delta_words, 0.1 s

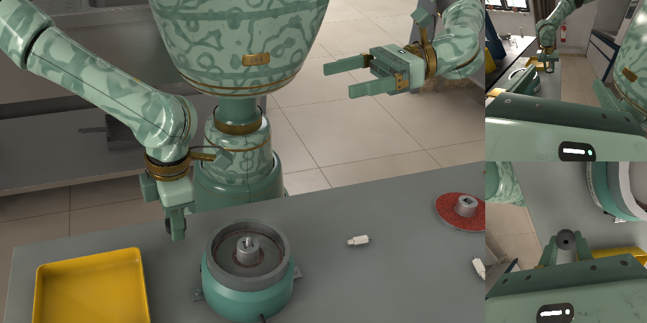R -111 572 573, -1 100 1, 37 1 -93, 32. L 172 378 729, -97 14 -21, -19 16 97, 110. Camera 620, 0 61 80, 100 -1 0

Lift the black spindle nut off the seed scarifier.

R down 25 cw 6 close 32 L right 0
